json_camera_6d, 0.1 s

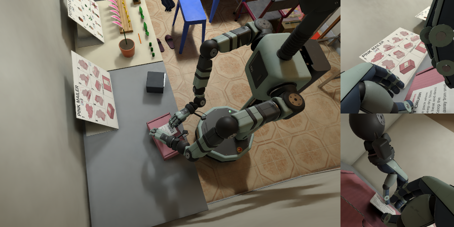R 24 72 1130, -52 73 43, -61 3 -79, 20, tips 13 23 104, 17 55 105, 4 55 105, -10 56 102. L -78 107 1117, -44 0 90, 76 54 37, 23, tips 13 -22 104, 18 -58 105, 4 -57 105, -11 -58 102. Base. Camera 1161, 4 -41 -91
{"right": {"position": [0.024, 0.072, 1.130], "rotation": [0.591, 0.680, -0.435, -0.614, 0.029, -0.788], "gripper": 0.020, "thumb": [0.013, 0.023, 0.104], "index": [0.017, 0.055, 0.105], "middle": [0.004, 0.055, 0.105], "ring": [-0.010, 0.056, 0.102]}, "left": {"position": [-0.078, 0.107, 1.117], "rotation": [0.481, -0.844, 0.237, 0.761, 0.536, 0.366], "gripper": 0.023, "thumb": [0.013, -0.022, 0.104], "index": [0.018, -0.058, 0.105], "middle": [0.004, -0.057, 0.105], "ring": [-0.011, -0.058, 0.102]}, "base": [0.000, 0.000, 0.000]}

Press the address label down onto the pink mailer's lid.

{"right": {"position": [0.047, 0.060, 1.143], "rotation": [0.594, 0.667, -0.449, -0.631, 0.040, -0.775], "gripper": 0.020, "thumb": [0.013, 0.023, 0.104], "index": [0.017, 0.055, 0.105], "middle": [0.004, 0.055, 0.105], "ring": [-0.010, 0.056, 0.102]}, "left": {"position": [-0.077, 0.109, 1.123], "rotation": [0.479, -0.845, 0.236, 0.765, 0.534, 0.360], "gripper": 0.036, "thumb": [0.011, -0.009, 0.105], "index": [0.018, -0.057, 0.105], "middle": [0.003, -0.057, 0.105], "ring": [-0.010, -0.058, 0.102]}, "base": [0.000, 0.000, 0.000]}
